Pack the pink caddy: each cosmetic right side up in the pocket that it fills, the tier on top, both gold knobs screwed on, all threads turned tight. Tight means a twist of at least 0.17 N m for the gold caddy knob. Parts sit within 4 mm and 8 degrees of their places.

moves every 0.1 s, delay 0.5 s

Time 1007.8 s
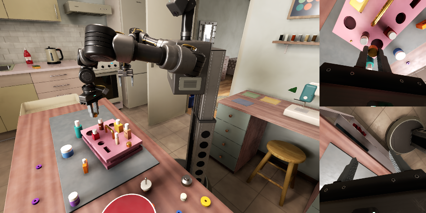C525 R435595544500600500600500505080e450503599 L415601436500600500474500403024e450510391

L501527502500498501500
L501516499
L500507500
L500502500
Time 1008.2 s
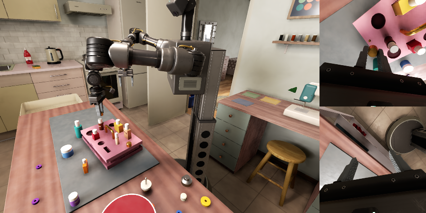C525 R435595545500600500600500505080e450503599 L415612451501600500500500400024e444520404

hold
hold
hold
L500501499
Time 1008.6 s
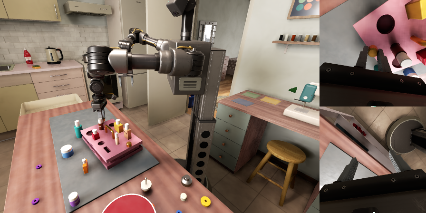C525 R435595544500600500600500506080e450503599 L415620452500600500502500400024e444524405

L499502499
L500505500
L500507500
L500508500
L500507500500504500500
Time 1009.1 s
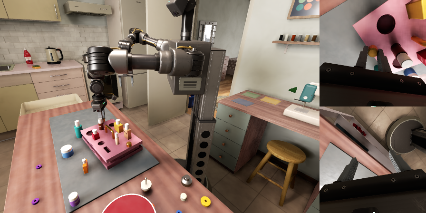C525 R435595544500600500600500505080e450503599 L415620452500600500502500400024e444525405

L500504500500525500500
L500502500500548500500e499489506
L500502500500562500500
L500502500500565500500
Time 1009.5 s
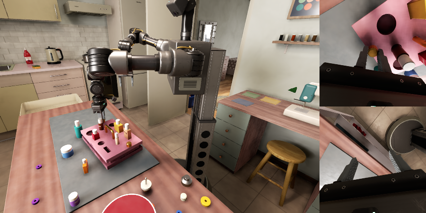C525 R435595544500600500600500505080e450503599 L415623452500600500502500400024e443526405

L499502499500565500500e499486510
L499502499500564500500
L499502499500565500500e500490507
L499502500500565500500e500497505
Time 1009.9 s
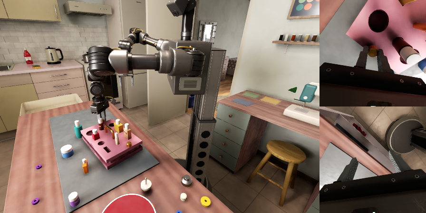C525 R436595544500600500600500505080e450503599 L414623452500600500451500413024e443524407

L499502500500565500500e500500502
L498502500500565500500e499502503
L498502500500565500500e500501501
L498502500500565500500e500501500
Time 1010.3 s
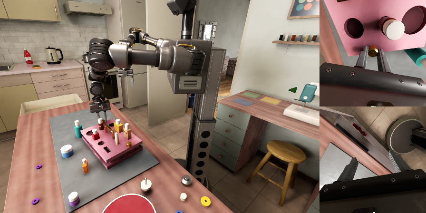C525 R436595544500600500600500505080e449503599 L415623452500600500404500471024e443519410

L498502500500565500500e500500501
L498502500500565500500e499501503
L498502501500565500500e499504502
L498502501500565500500
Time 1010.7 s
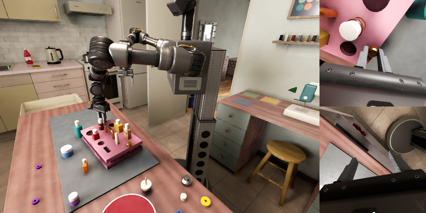C525 R436595544500600500600500506080e450503599 L415624452500600500424500565024e443518411

L499502501500564500500e500501502
L499502501500565500500e500503500
L499502501500565500500
L499502501500565500500e500500500
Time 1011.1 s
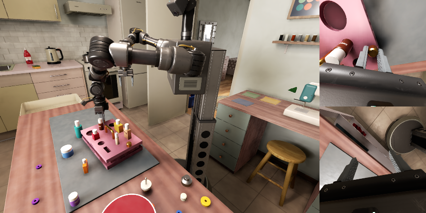C525 R436595544500600500600500506080e450503599 L415624452500600500503500600024e443518411

L499503501500566500500e500501500
L499503501500564500500e500502499
L500503501500565500500e500502498
L500503501500565500500
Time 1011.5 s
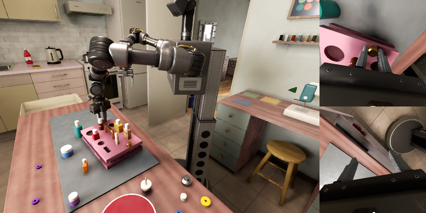C525 R435595544500600500600500506080e450503599 L415624452500600500579500562024e443518411

L500503501500565500500
L500503501500561500500
L500503501500540500500
L500502501500518500500
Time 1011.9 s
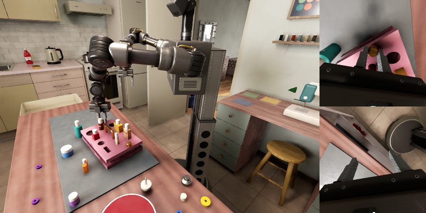C525 R436595544500600500600500505080e450503599 L415624452500600500599500489024e443517411

hold
hold
R500500500
L500503500500500500510
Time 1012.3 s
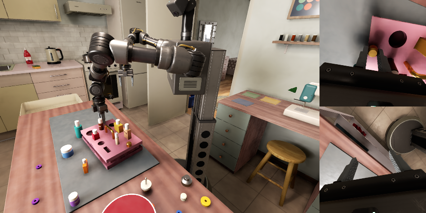C525 R436595544500600500600500505080e450503599 L414624452500600500555500416024e443514413

L501503500500500500509
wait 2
L499500500
hold
L500499501500487500500
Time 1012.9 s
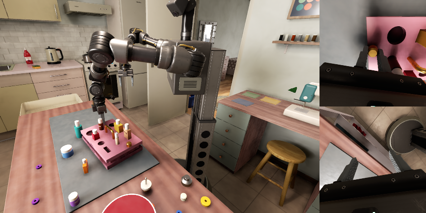C525 R436595544500600500600500505080e450503599 L414624452500600500552500414024e443514414

L501499501500463500500
L500500500500444500500
L500500500500438500500
L500500500500436500500
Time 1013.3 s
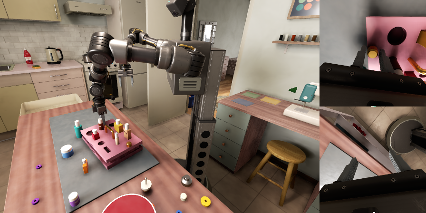C525 R435595544500600500600500505080e450503599 L415625452500600500552500414033e443514414

L500500500500436500500
L500500500500436501500
L500500501500437501500
L500500501500437500500
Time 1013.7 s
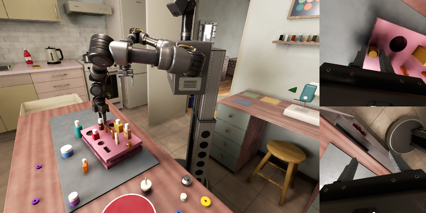C525 R435595544500600500600500505080e450503599 L415624452500600500582500443033e443517412

L499500500500436500500
L500500500500436500500
L500500500500436500500e500507498
L500500500500436500500e499500501
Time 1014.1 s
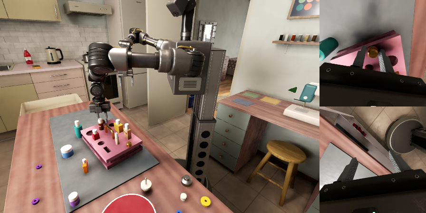C525 R435595544500600500600500505080e450503599 L414624452500600500596500528033e443523408

L500500500499437500500e500497503
L500500500500436500500e499501500
L500500500500436500500e499501500
L500499499500436500500e499502499
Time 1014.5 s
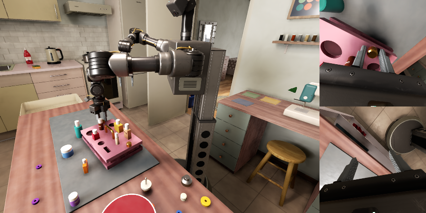C525 R435595544500600500600500505080e450503599 L414624452500600500541500591033e443530405

L500500499500436500500e500498500
L500500499500436500500
L500499500500436500500e499498500
L501500500500436500500e499499500
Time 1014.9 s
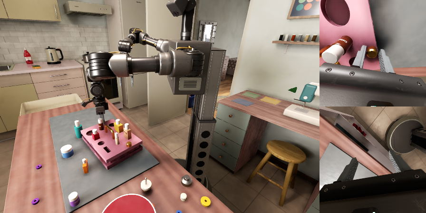C525 R435595544500600500600500506080e450503599 L414624452500600500456500590033e443530406

L501500499500437500500e499497500
L501500500500436500500e500502499
L500499500500436500500e499499500
L501500500500436500500
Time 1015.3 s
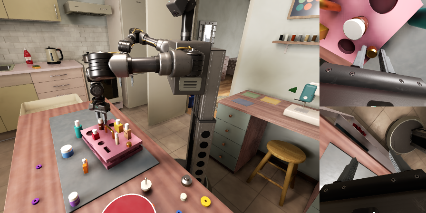C525 R435595544500600500600500506080e450503599 L414624452500600500401500511033e444531405

L500499500500436500500
L501500499500449500482
L500500499500472500500
hold
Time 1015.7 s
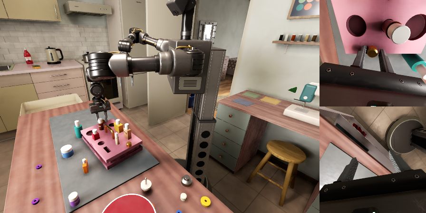C525 R435595544500600500600500505080e450503599 L414624452500600500421500439033e444530405

hold
hold
hold
L500500500500513500500e498495503
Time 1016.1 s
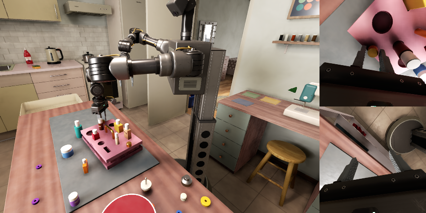C525 R435595544500600500600500506080e450503599 L414624452500600500490500400033e444533404

L500500500500535500500
L500500500500553500500
L500500500500560500500e498485505
L500500500500561500500
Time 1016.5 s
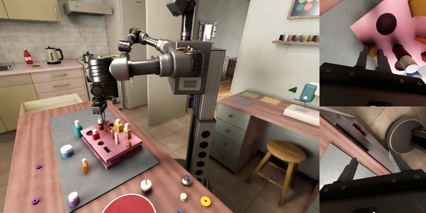C525 R435595544500600500600500505080e450503599 L414624452500600501498501400024e444534403

L500500500500561500500
L499500500500560500500
L499500500500560500500e499485508
L499500500500561500500
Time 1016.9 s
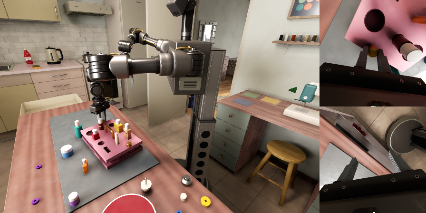C525 R435595544500600500600500505080e450503599 L414624452500600501450500413024e444531404

L499500500500562500500
L499500500500561500500e499486511
L499500500500561500500
L499500500500561500500e500492506
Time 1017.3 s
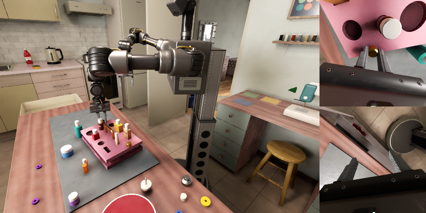C525 R436595544500600500600500505080e450503599 L415624452500600500402500478024e443526406

L499500500500561500500e500501502
L499500501500561500500
L499500501500561500500e500500500
L499500501500561500500e500501500
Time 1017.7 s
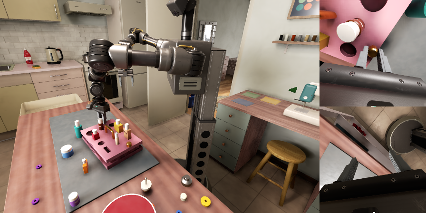C525 R436595544500600500600500505080e450503599 L415624452500600500419500559024e443520410

L499500501500561500500e500501499
L499500501500561500500e500500499
L499500501500561500500e500500500
L499500501500561500500e500502499
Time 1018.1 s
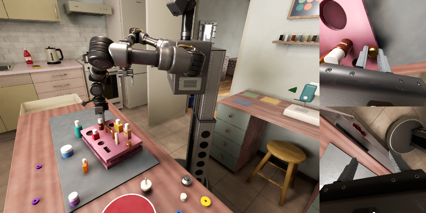C525 R436595544500600500600500506080e450503599 L415624452500600500499500600024e443518411

L500500501500561500500e500500500
L500500501500561500500e500500500
L500500501500560500500e500501499
L500501501500561500500
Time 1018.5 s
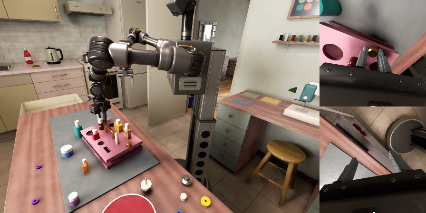C525 R435595544500600500600500506080e450503599 L415624452500600500574500567024e443518411

L500501501500561500500
L500501501500561500500
L500501501500561500500
L501501501500549500500
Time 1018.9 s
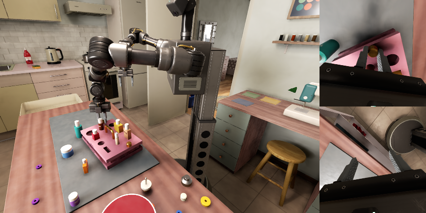C525 R435595544500600500600500505080e450503599 L415624452499600500600501490024e443518410

L501501500500527500500
hold
hold
hold
